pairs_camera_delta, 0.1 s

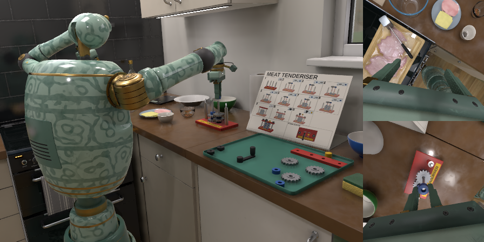R 176 -121 1468, 6 96 27, -38 27 -89, 24. L -440 -239 1543, 25 84 48, 78 12 -61, 110. Base. Camera 446, -6 -96 -27

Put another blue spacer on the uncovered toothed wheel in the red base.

R: position x=+0 y=+1 z=+0 rotation rx=+0.0 ry=+0.1 rz=+0.0 grip=-5 | L: position x=+0 y=+0 z=+0 | base forward=+0 left=+0 turn_left=+0.0
